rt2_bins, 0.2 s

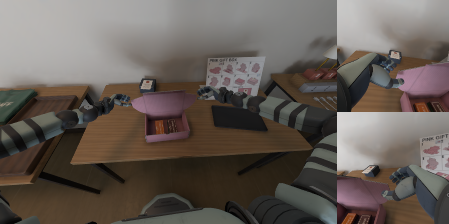R 611 -237 1012, 21 84 -49, 97 -24 0, 37, tips 13 15 105, 18 64 105, 3 64 106, -11 64 102. L 609 150 1007, 23 -83 -50, -97 -26 -1, 36, tips 12 -15 105, 18 -63 106, 3 -64 105, -10 -65 102. Base. Camera 132 -9 1454, 64 -7 -76, -11 -99 0

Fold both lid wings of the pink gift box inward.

0 130 142 120 128 128 128 139 128 128 128 128 128 128 128 128 128 128 128 128 130 115 120 128 128 128 141 128 128 128 128 128 128 128 128 128 128 128 128 128 128 128
